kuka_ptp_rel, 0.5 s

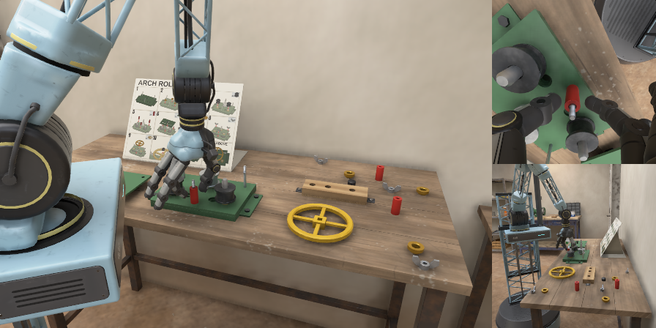R joints -7 28 44 140 -40 22 -115, 333 321 67, -5 9 -99, -94 -34 1, 33, tips 0 -30 175, 30 109 169, 0 26 177, -30 109 169. Torso joints 496. Base. Camera 244 -537 510, 24 88 -40, 96 -27 -1

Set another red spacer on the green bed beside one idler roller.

PTP_REL {A1 9.69, A2 -3.36, A3 9.65, A4 -2.04, A5 8.00, A6 6.56, A7 -6.63}
GRIP(33.8)
SET_thumb({thumb_x 0.0, thumb_y 1.4, thumb_z 1.1})
SET_index({index_x 0.0, index_y 11.0, index_z -8.0})
SET_middle({middle_x 0.0, middle_y -0.5, middle_z 1.0})
SET_ring({ring_x 0.0, ring_y 10.0, ring_z -7.8})
